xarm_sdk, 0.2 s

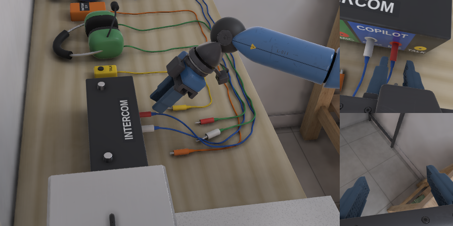R 468 -6 127, 61 43 -67, 76 -54 35, 94. L 363 746 71, 5 64 -77, 100 -7 0, 28. Base. Camera -428 942 772, 71 -20 -67, -23 -97 4
right.set_servo_cartesian([468.1, -6.5, 127.3, 152.0, -41.0, 74.0])
right.set_gripper_position(850)
left.set_servo_cartesian([362.7, 746.4, 71.4, 179.7, -39.8, 86.2])
left.set_gripper_position(253)
base.move(0.0, 0.0, 0.0)

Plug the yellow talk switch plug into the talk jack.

right.set_servo_cartesian([468.3, -7.1, 127.3, 152.0, -41.0, 73.9])
left.set_servo_cartesian([375.9, 701.2, 74.0, 179.8, -39.8, 86.2])
base.move(-0.1, 0.1, 0.0)
